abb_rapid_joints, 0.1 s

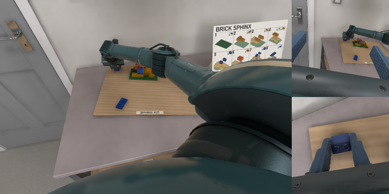R joints 71 29 -76 40 -135 60 61, 704 -402 32, 44 -37 -82, -64 -77 0, 32. L joints 31 40 42 142 -75 88 7, 310 242 435, 65 -76 -7, -76 -65 -5, 110. Torso joints 365. Base. Head -44 47. Camera 87 -55 493, 50 -47 -73, -69 -72 0
T_ROB_R: MoveAbsJ [71.3,28.7,-75.6,40.3,-135.4,60.4,61.1], vmax, fine, tool0;
T_ROB_R: g_MoveTo 31.5;
T_ROB_L: MoveAbsJ [30.9,40.3,42.4,141.7,-75.2,87.7,6.7], vmax, fine, tool0;
T_ROB_L: g_MoveTo 110.0;
Set_torso [364.6];
Set_base [0.0,0.0,0.0];
Set_head [-43.7,46.6];

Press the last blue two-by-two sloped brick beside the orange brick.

T_ROB_R: g_MoveTo 21.5;
Set_base [-0.2,0.1,0.0];
Set_head [-43.6,46.5];
